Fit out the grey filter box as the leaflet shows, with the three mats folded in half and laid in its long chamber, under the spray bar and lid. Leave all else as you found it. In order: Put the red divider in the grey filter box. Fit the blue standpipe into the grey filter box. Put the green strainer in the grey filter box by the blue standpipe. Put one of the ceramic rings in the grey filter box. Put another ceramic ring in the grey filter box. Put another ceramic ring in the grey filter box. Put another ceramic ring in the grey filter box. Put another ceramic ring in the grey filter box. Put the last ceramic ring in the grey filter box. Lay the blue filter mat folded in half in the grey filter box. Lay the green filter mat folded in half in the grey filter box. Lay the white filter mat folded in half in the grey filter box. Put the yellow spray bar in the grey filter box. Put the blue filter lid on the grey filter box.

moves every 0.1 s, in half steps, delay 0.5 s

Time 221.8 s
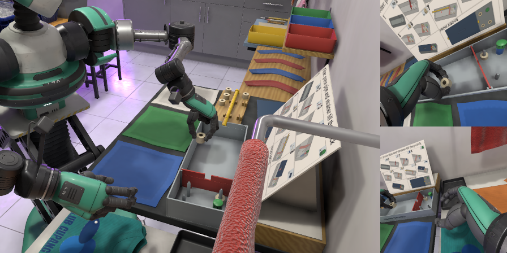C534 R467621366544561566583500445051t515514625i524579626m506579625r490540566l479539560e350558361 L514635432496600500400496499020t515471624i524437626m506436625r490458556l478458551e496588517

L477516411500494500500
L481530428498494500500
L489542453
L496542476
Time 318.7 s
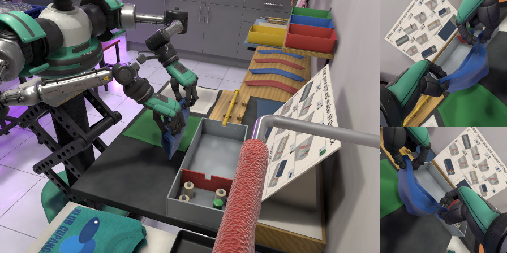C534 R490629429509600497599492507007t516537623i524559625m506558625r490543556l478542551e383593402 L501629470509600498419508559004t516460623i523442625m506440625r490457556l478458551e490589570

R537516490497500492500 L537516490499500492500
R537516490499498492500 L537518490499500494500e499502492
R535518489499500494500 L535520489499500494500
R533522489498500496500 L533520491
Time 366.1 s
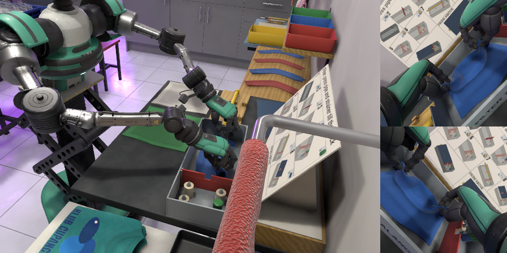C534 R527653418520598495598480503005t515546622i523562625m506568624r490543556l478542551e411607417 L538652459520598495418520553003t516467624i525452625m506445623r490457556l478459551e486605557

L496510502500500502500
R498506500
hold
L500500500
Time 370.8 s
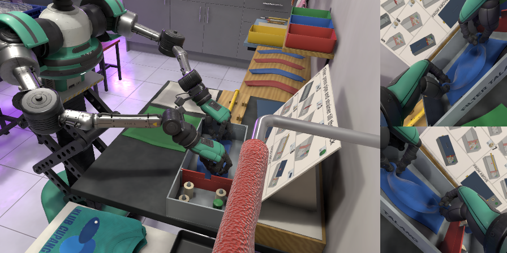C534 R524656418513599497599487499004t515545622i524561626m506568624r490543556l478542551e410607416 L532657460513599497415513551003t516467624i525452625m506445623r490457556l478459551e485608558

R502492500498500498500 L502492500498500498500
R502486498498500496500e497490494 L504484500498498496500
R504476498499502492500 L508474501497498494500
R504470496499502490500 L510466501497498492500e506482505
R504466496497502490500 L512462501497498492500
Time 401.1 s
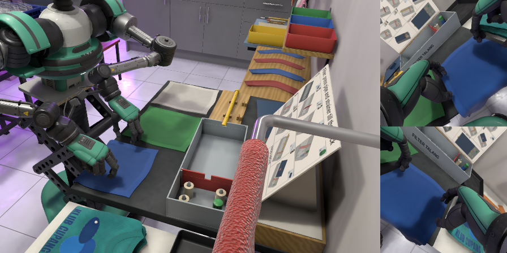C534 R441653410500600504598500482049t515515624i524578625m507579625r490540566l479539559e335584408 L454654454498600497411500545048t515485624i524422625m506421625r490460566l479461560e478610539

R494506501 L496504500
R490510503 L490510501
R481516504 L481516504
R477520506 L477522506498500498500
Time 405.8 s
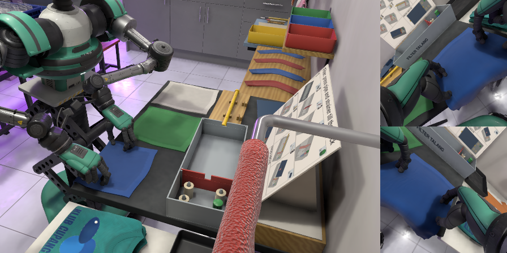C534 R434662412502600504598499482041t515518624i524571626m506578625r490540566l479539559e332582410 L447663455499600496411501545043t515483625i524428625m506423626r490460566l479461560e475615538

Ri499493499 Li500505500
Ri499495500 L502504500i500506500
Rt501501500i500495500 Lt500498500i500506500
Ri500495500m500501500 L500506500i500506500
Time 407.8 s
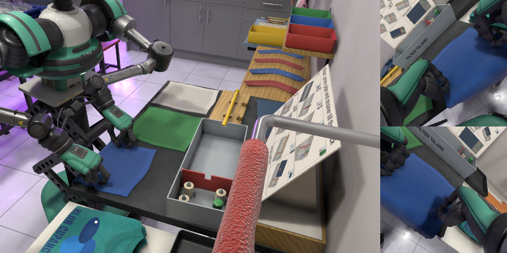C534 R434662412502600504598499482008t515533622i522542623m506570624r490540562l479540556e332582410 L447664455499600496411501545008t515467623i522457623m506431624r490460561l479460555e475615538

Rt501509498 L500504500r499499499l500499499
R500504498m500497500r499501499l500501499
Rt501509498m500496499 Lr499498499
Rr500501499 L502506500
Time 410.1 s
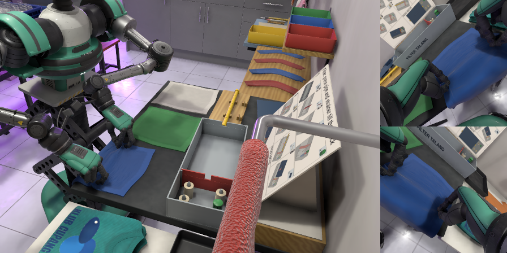C534 R434663412502600504598499482003t515535623i523543623m507563623r490543556l478542551e332582410 L447664455499600496411501545002t515463623i523456624m506436624r490457556l478458551e475615538

Rt501501502m501499502 Lm500501500
Rt500502501i500505501m501498501r500498508 Lt501505502i500498501m501496502r500501502l500501502
Rt500505500i500504501m500495500 Lt501501502m501501502r501503510l501502509
Rt500505500i500503501m500495500 Lt501499502l501502508
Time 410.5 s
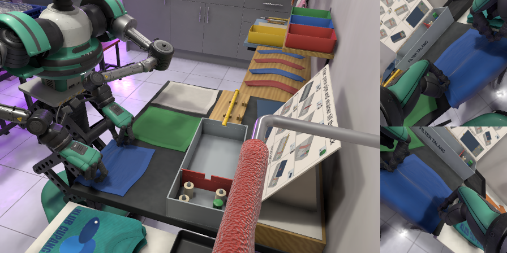C534 R434659411500600500599500486001t514536623i523543623m506562623r490543556l478542551e331581411 L448661456500600500413500549000t514461622i524455624m506439623r490457556l478458551e475613538

Rt500505500m500495500 Lt501496501m500504501
Rt500504500m500495500 Lt501495500m500505500
Rt500494500i501509500m500503500 Lt501504500i500489501m499500500
Rt500487500i500514500m500510500 Lt500511499i500484501m500493499
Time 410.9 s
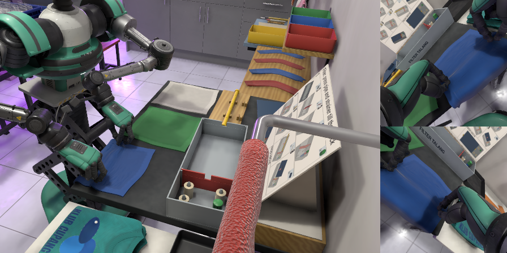C534 R434659411500600500599500486003t515537624i524548625m507560625r490540566l479539560e331581411 L448660456500600500413501549002t514463623i524453624m506437624r490458557l478459552e475613538

Rt500483500i500518500m500516500 Lt500516499i500480500m500487500
Rt500482500i499518500m500517500 Lt500518500i500480500m500484501
Rt500482500i499518500m500517500 Lt500518500i500479499m500483500
Rt500484500i500515500m500515500 Lt500516500i499480499m500485500
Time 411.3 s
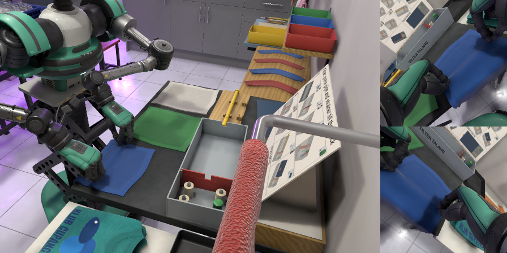C534 R434659411500600500599500486000t515541625i524551626m507555625r490540566l479539560e331581411 L447660456500600500413500549000t515461625i524452625m507442626r491460566l479461559e475613538

Li500490500
hold
Li500501500
Li500501500
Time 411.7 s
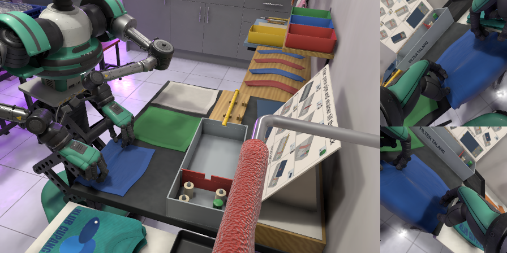C534 R434659411500600500599500486037t515521625i524573626m507573625r490540566l479539560e331581411 L447660456500600500413500549036t515479624i524428626m506427626r491460566l479461559e475613538

hold
hold
hold
hold
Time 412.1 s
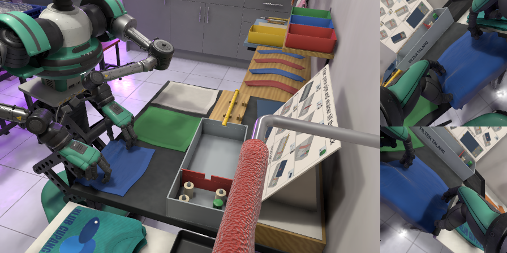C534 R434659411500600500599500486061t515509625i524585626m507585625r490540566l479539560e331581411 L447660456500600500413500549062t515491624i524414625m506415625r491460566l479461559e475613538

hold
hold
hold
hold
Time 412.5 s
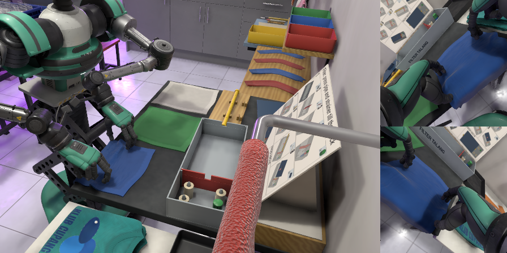C534 R434659411500600500599500486062t515508625i524585626m507585625r490540566l479539560e331581411 L447660456500600500413500549062t515492624i524415625m506415625r491460566l479461559e475613538

hold
hold
hold
hold
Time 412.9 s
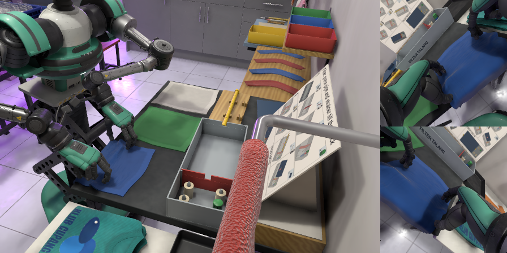C534 R434659411500600500599500486062t515508625i524585626m507585625r490540566l479539560e331581411 L447660456500600500413500549062t515492624i524415625m506415625r491460566l479461559e475613538

hold
hold
hold
hold
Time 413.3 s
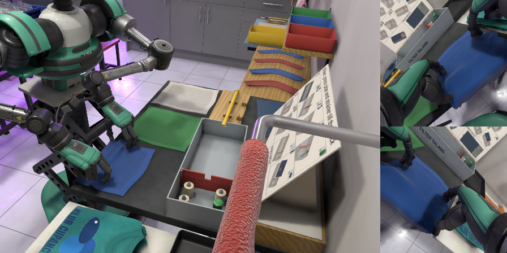C534 R434659411500600500599500486062t515508625i524585626m507585625r490540566l479539560e331581411 L447660456500600500413500549062t515492624i524415625m506415625r491460566l479461559e475613538

hold
hold
R494508503 L496506502
R489516505500498500500 L494514501
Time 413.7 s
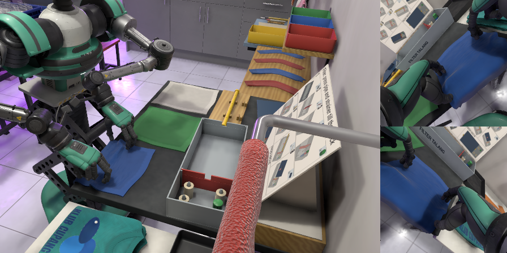C534 R434659411500600500599500486062t515508625i524585626m507585625r490540566l479539560e331581411 L447660456500600500413500549062t515492624i524415625m506415625r491460566l479461559e475613538

R491512505
L498504500
L500500500
R500500500
hold
R500504500 L500502500
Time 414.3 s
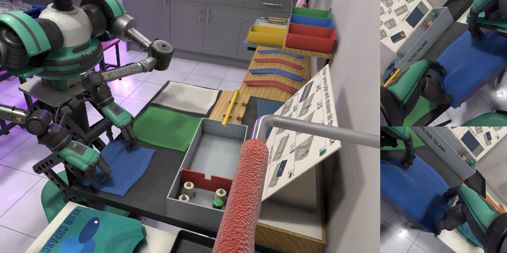C534 R433661412500600500599500487062t515508625i524585626m507585625r490540566l479539560e331581411 L447662456500600500413500549062t515492624i524415625m506415625r491460566l479461559e475614538

R500506500 L500506500
R500508500 L500508500
R500506502 L500508500
R500508502 L500510500
L500510500
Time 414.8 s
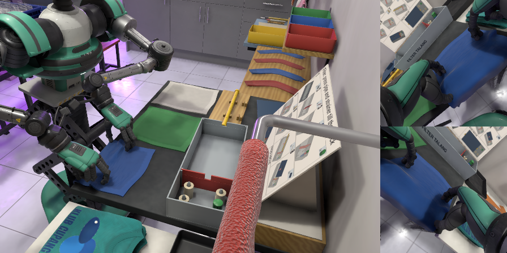C534 R433661412500600500599500487062t515508625i524585626m507585625r490540566l479539560e331581411 L447662456500600500413500549062t515492624i524415625m506415625r491460566l479461559e475614538

Ri500501500
Rt501500500
Lt501500500
hold
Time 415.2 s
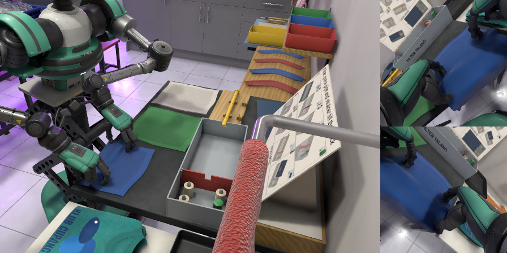C534 R433662412501600500599499487062t514508625i524585625m506585625r490540566l479539560e331581411 L447663456501600499413501549062t515492624i524415625m506415625r491460566l479461559e475615538

hold
Rt502500500m500501501 Lt501500501
hold
hold
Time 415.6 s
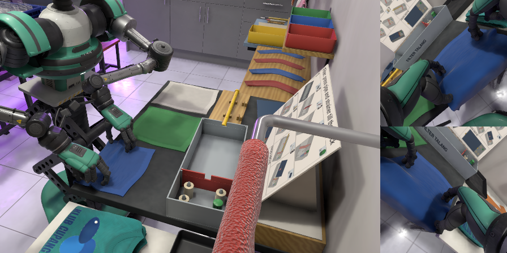C534 R433662412501600500599499487062t514508624i524585625m506585625r490540566l479539560e332581411 L447664456501600499413501549062t514492624i524415625m506415625r491460566l479461559e475615538

Rt501505500i500496500m500495500 L500508500t501496500i500505500m500505500
Ri500495500 Lt501497500
Rm500495500 L500506500i500505500
R498506500i500495500m500495500 Li500505500m500505500
Rm500495500 Lm500505500
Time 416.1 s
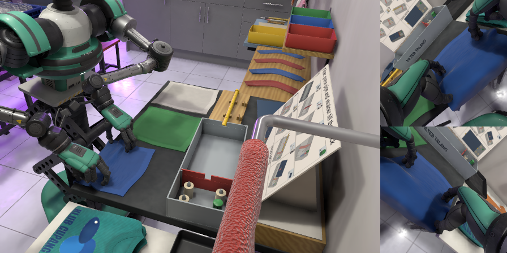C534 R433662412501600499599499487062t514508624i524585625m506585625r490540566l479539560e332581411 L447663456500600499413501549062t514492625i524415625m506415625r491460566l479461559e475615538

Rt501501500
Rt501516499i499493499m500492498r500500499l500500499
Rt503533494i499485497m500484496r500500497l500500497
Rt504545488i498479496m499478494l501500497 Lt501501500
Ri498481496m499483496r500500497 L500508502t501485499i499508499m500508498r500500499l500500499
Rt501514496i499488498m500490499r500500497l501501497 Lt503468495i498516498m500515496r500500497l500500497
Rt499497503i500493500m500496502 Lt504455488i498522496m499521494
R498504498t499493504i500495501m500499502r500500497l500500498 L502506500500500498500i498519496m499517495r500500497l501500497
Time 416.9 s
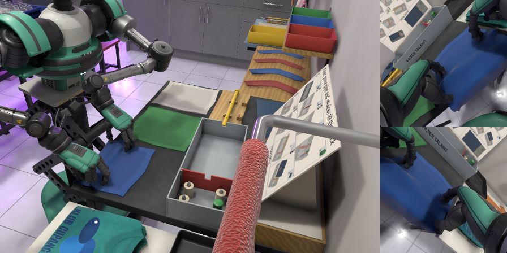C534 R433662412501600500599499487056t515510624i524579625m506582625r490540566l479539560e331581411 L447663456500600499413501549058t514492625i524419625m506419625r491460566l479461559e475615538

R498506500t498492504i500496500m500499501r500501497l500500498 Lt501483494i499514497m500512498r500500497
Rt499494503l500500498 Lt499501502i500508499m500505501l501499498
Rt499495502i501498500m500500501r500501498l500501498 L498506502t499507504i501505500m500502502r499500497l500500498
Rt499495502r500501499l500501499 Lt499508504m500501502l500500498
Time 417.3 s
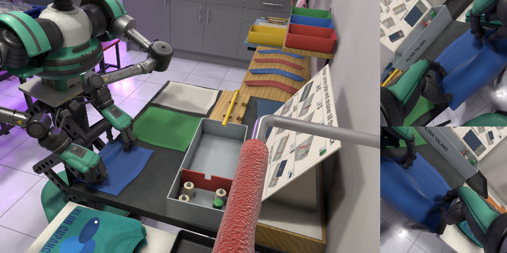C534 R433663412501600500599499487002t518546617i522563623m506562621r490540562l479539556e332581411 L446664456500600499413500550046t515487624i523425625m506426624r491460564l479461558e475615538

Rt499494502m500501502r499501500l500501501 Lt498507503i500504500r500499497l500500498
Rr500500502l500500502 Lt499506502r500499498l500499498
Ri500499501r500500503l500499503 Lt499506502i500503501m500500501r500498499l500499499
Rr500500503 Li500502500r500498501l500499501
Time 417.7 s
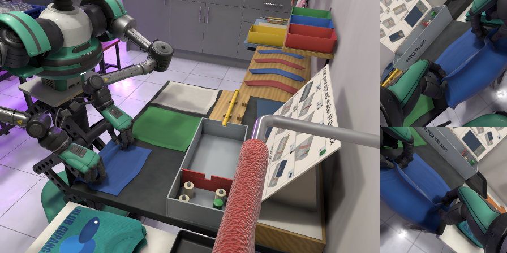C534 R433663412501600500599499487007t516539622i523561624m506560623r490541558l479540553e332581411 L447664456501600499413501549002t517457619i523438624m506441622r491460560l479460555e475615538

Rr500500503l501500502 Lt499505501r500499502l500500502
R496508500m500500501l501500502 L496506500t499504501i500502500m500500501r500500503l500501503
R496506500 Lt499504501r500501503
Rr500499501 Lr500501503l501501502
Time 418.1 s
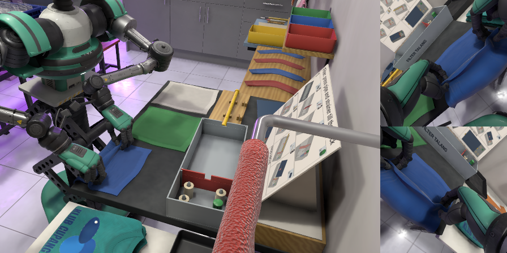C534 R433662412501600500599499487008t516537622i523560625m506560624r490541559l478541554e332581411 L447664456501600499413502549007t516463622i523439624m506442623r490459557l479460552e475615538

Ri500499500 Ll501500502
Rl500500501 L496508502t499503501r500500502
Rr500500501
Ll500500501
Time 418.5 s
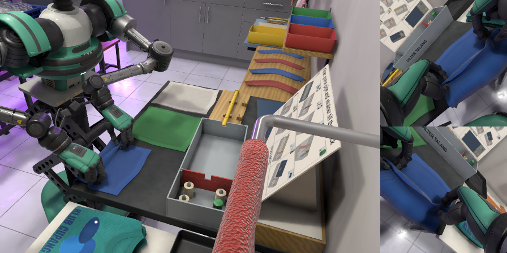C534 R433662412501600500599499487009t516536623i523560625m506560625r490541562l479540556e332581411 L447664456501600499413502549010t516465623i523440625m506442624r490458559l478460554e475615538

Rt500501500i500497499m500498499 L496506502t500499500i500503499m500501500
R496504500t500506499i500494498m500496498r500500498l500500498 Lt500494499i500506498m500503499r500500499l500500499
Rt500510497i499492497m500494497r500500497 L496504500t500490497i499508497m500506498r499500497l500500498
Rt500510497m500495498l501500498 Li499508498
R498502500i499494498r500500497l501501498 L498502502m500505498r500500497l501499498
Rl501501498 L498502502t501493498r500499497l501499498
Rm500496499r500500497l500500498 Li499507498l500499498
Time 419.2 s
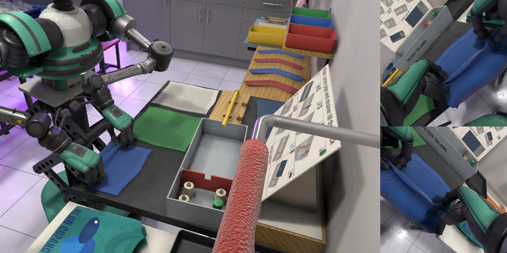C534 R433662412501600500599499487008t516536623i524559625m506559624r490540564l479540557e331581411 L447664456501600499413502549009t516466623i523441625m506442624r490459563l479460557e475615538

Rr500501497l500500498 Lt500492498m499505499r500499497l500500498
Rt500508497i499494498l500500498 Ll500500498
Rl500501498 Lr500499498l500499498
Rr499501499 Lt501491497i499508498m500506498
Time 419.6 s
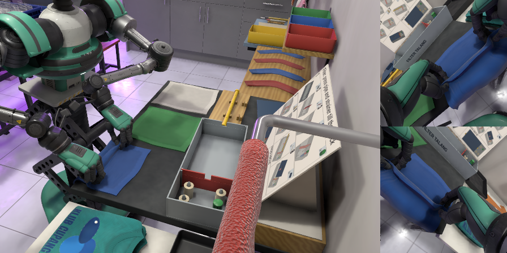C534 R433662412501600500599499487003t516539622i523557625m506557624r490540560l479540555e331581411 L447664456501600499413501549004t516462622i523443625m506445624r490459560l479460555e475615538

Rl500501499
Rr499501499
Rr500501499 Lt500490497
Li498508497
Lm500506497
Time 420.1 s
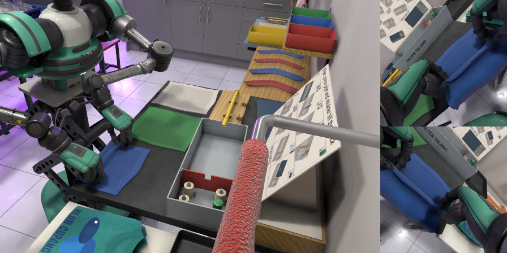C534 R433662412501600500599499487003t516539622i524557625m506556624r490542557l478541551e331581411 L447664456501600499413501549003t516463623i524444625m506445625r490457556l478458551e475615538

L498502502
R498498500 L498498502
R498494500 L498492502
R498492500 L498490500
R500490500 L500488500
R500488500 L500488500
R500486500 L500486502
R500484500 L500484502
